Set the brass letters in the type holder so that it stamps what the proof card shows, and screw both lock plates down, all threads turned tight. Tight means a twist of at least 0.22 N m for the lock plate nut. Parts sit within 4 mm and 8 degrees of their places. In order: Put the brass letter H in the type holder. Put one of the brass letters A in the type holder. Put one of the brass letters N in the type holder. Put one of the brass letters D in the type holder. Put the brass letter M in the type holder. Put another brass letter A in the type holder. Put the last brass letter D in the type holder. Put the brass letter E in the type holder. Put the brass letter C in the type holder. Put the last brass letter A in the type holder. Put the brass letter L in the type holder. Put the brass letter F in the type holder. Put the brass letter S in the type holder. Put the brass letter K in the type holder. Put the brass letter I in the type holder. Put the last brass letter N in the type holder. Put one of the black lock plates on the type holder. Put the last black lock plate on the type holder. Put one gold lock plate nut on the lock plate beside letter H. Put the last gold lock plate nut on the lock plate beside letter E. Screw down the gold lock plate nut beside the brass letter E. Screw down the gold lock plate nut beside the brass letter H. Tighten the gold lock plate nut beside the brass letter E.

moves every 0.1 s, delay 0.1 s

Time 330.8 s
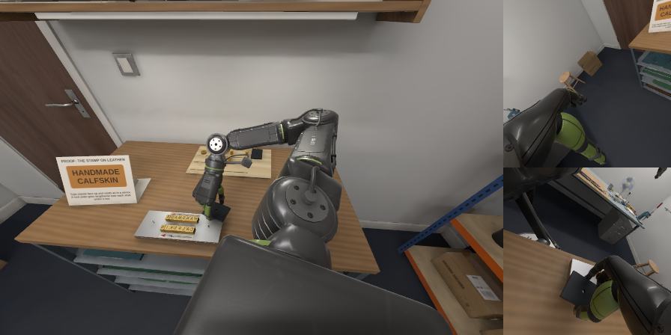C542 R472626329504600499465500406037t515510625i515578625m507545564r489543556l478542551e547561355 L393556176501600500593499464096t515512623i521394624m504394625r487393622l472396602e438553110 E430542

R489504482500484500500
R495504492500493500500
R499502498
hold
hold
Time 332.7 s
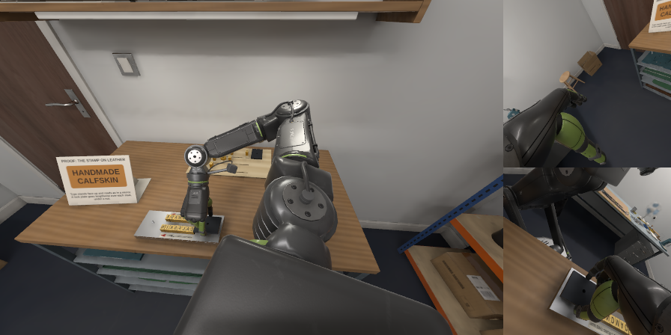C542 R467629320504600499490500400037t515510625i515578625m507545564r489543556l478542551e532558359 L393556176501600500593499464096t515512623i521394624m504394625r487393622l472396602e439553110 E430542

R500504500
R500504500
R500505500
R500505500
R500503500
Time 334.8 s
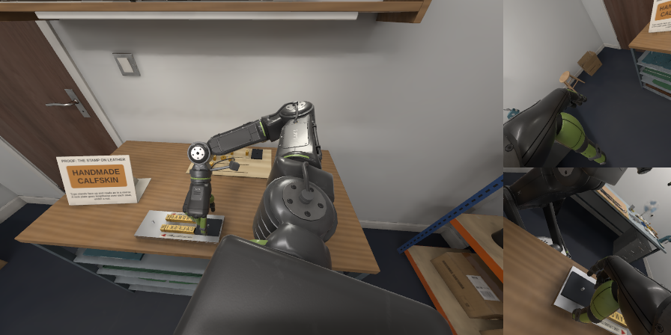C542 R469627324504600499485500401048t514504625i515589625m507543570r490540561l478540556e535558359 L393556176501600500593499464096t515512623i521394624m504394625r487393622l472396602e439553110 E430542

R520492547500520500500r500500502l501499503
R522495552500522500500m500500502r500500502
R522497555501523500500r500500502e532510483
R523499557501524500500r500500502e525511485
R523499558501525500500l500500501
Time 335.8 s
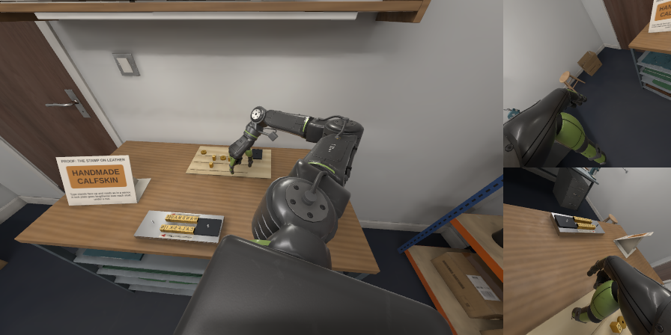C542 R494623383500600498413499450047t515505625i515589625m507543574r490540566l478539560e562565345 L393556176501600500593499464096t515512623i521394624m504394625r487393622l472396602e438553110 E430542

R521500558501525499500
R521501554501523499500
R519500551502522500500
R517501547502520499500
R514504541501518499500
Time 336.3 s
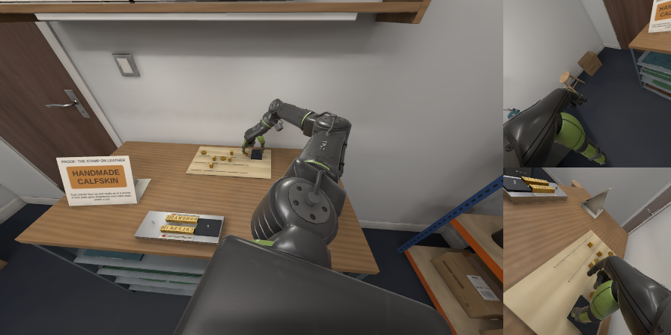C542 R507624412500600499400500493047t515505625i515589625m507543574r490540566l478539560e556564349 L393557176501600500593499464096t515512623i521394624m504394625r487393622l472396602e439553109 E430542

R509508530501513499500
R505511520502508499500
R502509510502504500500
R500506503
R499503500
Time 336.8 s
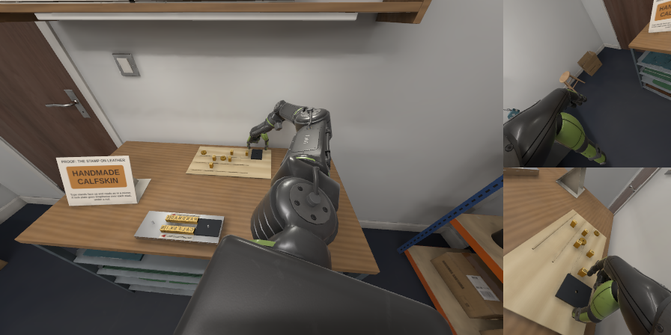C542 R511629424500600500401500511047t515505625i515589625m507543574r490540566l478539560e546562355 L393556176501600500593499464096t515512623i521394624m504394625r487393622l472396602e439553109 E430542

hold
hold
hold
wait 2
R499499498
hold
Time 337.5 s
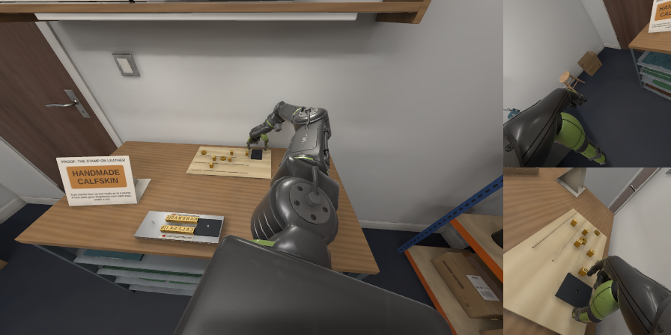C542 R511630424500600500401500510047t515505625i515589625m507543574r490540566l478539560e545561355 L393556176501600500593499464096t515512623i521394624m504394625r487393622l472396602e439553109 E430542

hold
hold
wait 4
R499499499e498496501 Le500500501
hold
R499499499
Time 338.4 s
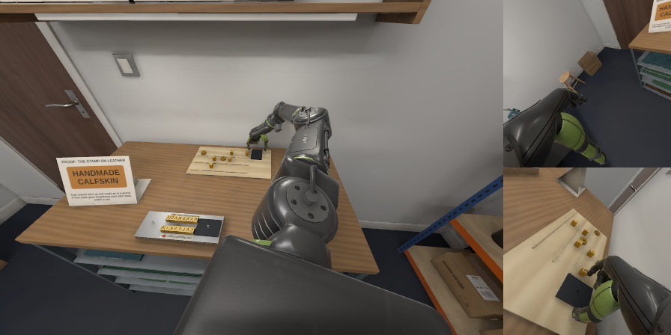C542 R511630424501600500401501510047t515505625i515589625m507543574r490540566l478539560e545561355 L393557176501600500593499464096t515512623i521394624m504394625r487393622l472396602e439554109 E430542

hold
hold
hold
hold
hold
R500499499
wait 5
R499500499i501498500
R500502499t500502500i501496500
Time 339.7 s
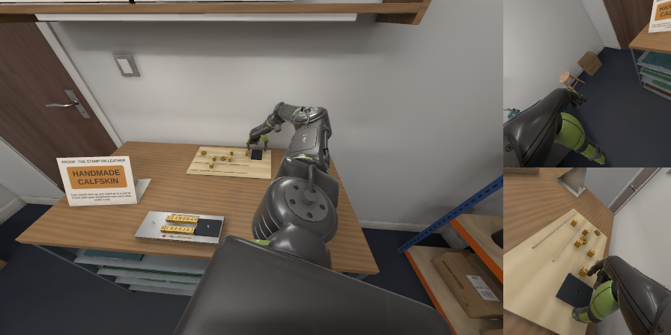C542 R511631424500600500401500510047t515505625i515589625m507543574r490540566l478539560e545561355 L393557176501600500593499464096t515512623i521394624m504394625r487393622l472396602e439554109 E430542

R500504499499500500500t500510500i501489500m500500498r500500498l500501498e494500503
R499504499t500503500i500496500m499500500r500500501l501500500
R497503500499500500500t500499500i500503500r500500501
R497503500499500500500i499506500m500500501l500500501
R498505499499500500500e491504503
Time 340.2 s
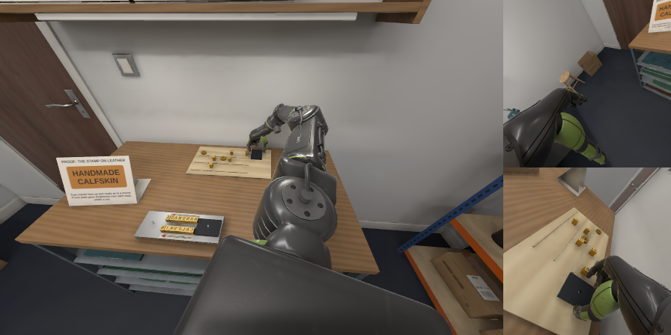C542 R510633424500600498401500510041t515508625i516585625m506543574r490540566l479539560e542561356 L393557176501600500593499464096t515512623i521394624m504394625r487393622l472396602e438554109 E430542

R501508499499500500500e500502500
R501510499499500500500
R501509499e504501499 Le500499500
R500505499
R500501500
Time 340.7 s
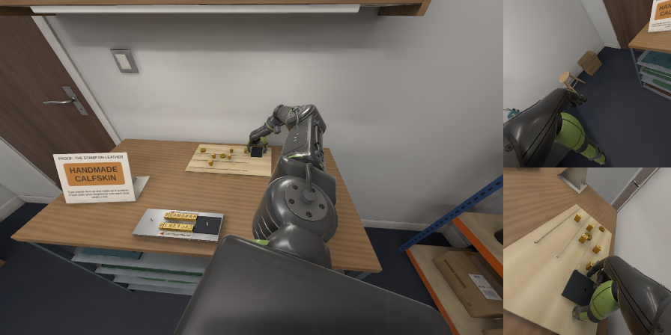C542 R511634424500600497401501511043t515507625i515587625m506543574r490540566l478539560e540561357 L393553176500600500593500464096t515512623i521394624m504394625r487393622l472396602e437552111 E430542

hold
hold
hold
hold
R500501498t499505500i500495500
hold
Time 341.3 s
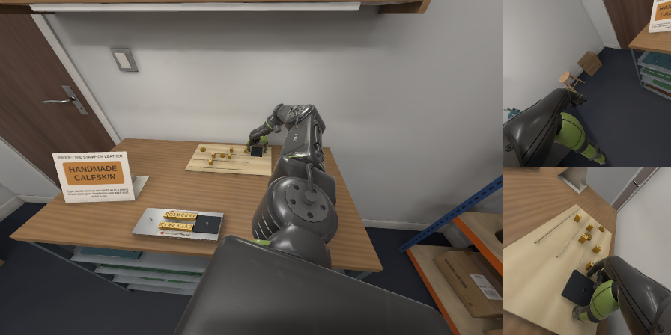C542 R511632424500600497401501511044t515507625i515587625m506543574r490540566l478539560e540560357 L393552176501600500593499464096t515512623i521394624m504394625r487393622l472396602e436551111 E430542

Rt500505500i500495500
R500500499i500495500
Ri501495500
Rt500504500i500495500
Ri500495500
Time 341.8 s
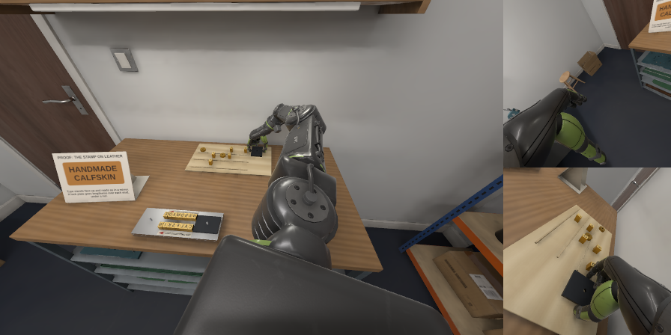C542 R511632424500600497401501510039t515509624i515582625m506543574r490540566l478539560e540561357 L393552176501600500593499464096t515512623i521394624m504394625r487393622l472396602e436551111 E430542

Ri500499500
Rt501503500i501497500r500500499
Rt501507500i501492500m500500497r500500497l501500498
Rt501508499i501491499
Rt501509499i501490499m500500497r500500497l501501497
Rm500500497r500500497
R500500499t500511499i501489499m500500497r500500497l501500498
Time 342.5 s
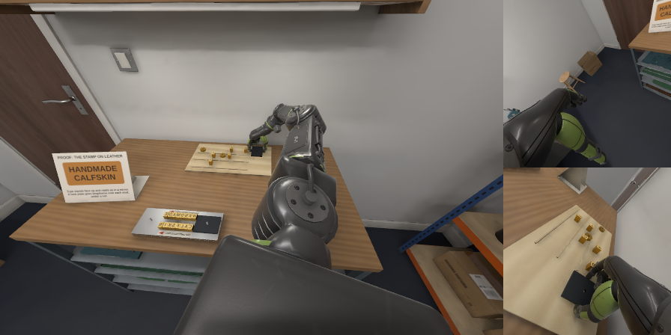C542 R511632424500600497401500510036t515511624i515580625m506544571r490540563l479540557e540561357 L393552176501600500593499464096t515512623i521394624m504394625r487393622l472396602e436551111 E430542

R500499499500500500500m500500497r500500497l500500498
R500497499t500512499m500500497r500500497l500500498
R500495499i501488499m500500497l500500498
R500494499m500500497r500501497l500501498
R499494499
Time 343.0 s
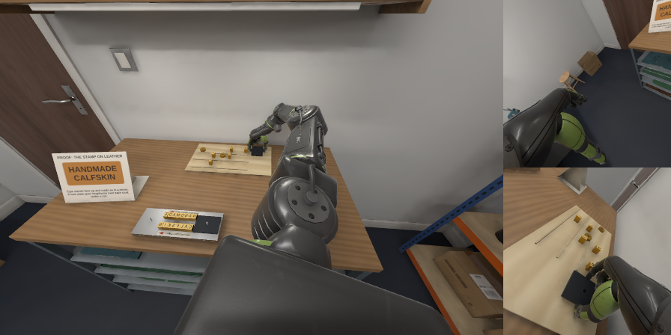C542 R511632423500600496401500510035t515511624i515579625m506544566r490540559l479540554e542561356 L393552176501600500593499464096t515512623i521394624m504394625r487393622l472396602e436551111 E430542

R499495499m500501498l500501498
hold
Rr499501499l500501499
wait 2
R499492499t501511500i501489499m500500499r500501499
R498485498e509498498
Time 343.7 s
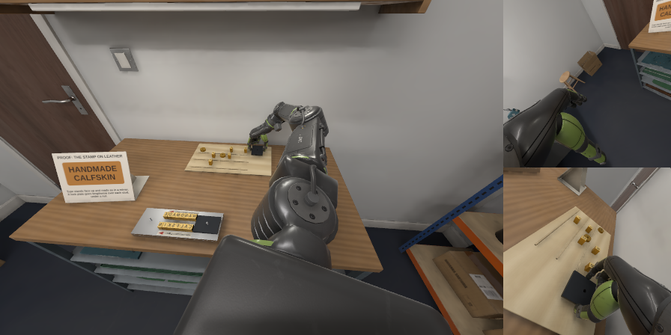C542 R511631423500600496401500510036t515511624i515579625m506545563r490542556l478542551e543561356 L393552176501600500593499464096t515512623i521394624m504394625r487393622l472396602e436551111 E430542

R491481490500496500500t501509500i501491499e515498496
R483481480500491500500r500501500
R476484472500488500500
R469489466500485501500i500492499m500500501
R465494462500483500500t500509499
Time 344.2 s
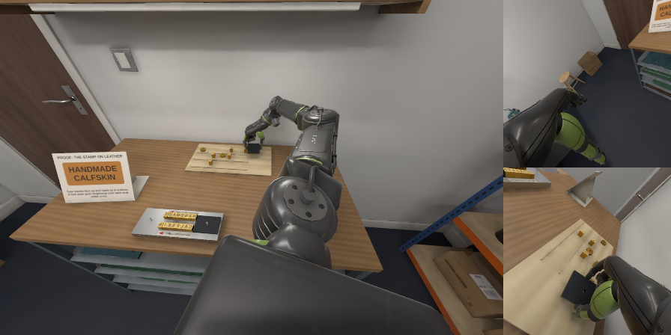C542 R504623416500600497400500499036t515511625i515579625m506545562r490543556l478542551e550561353 L393552176501600500593499464096t515512623i521394624m504394625r487393622l472396602e436551111 E430542

R463496460500482500500r500500501
R462497459499482500500
R461497458499481500500
R459498456500480501500
R459498455500480501500
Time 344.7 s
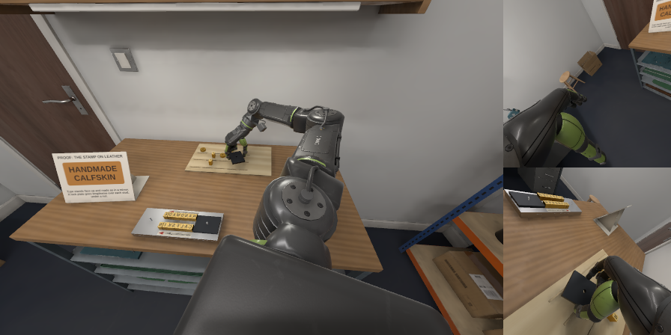C542 R484621395502600497406500466036t515511624i514579625m506545563r490543557l478542551e551560352 L393552176501600500593499464096t515512623i521394624m504394625r487393622l472396602e436551111 E430542

R459499454499480500500
R459499454499480500500
R459498455499480500500
R459498455500480500500
R460499455500480501500
